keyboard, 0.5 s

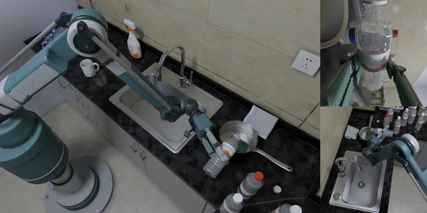R 206 913 379, 38 4 -93, -6 -100 -7, 58. Camera 1850, -5 80 59, 100 7 0

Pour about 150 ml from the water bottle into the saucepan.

> r2 k1 j1 x5
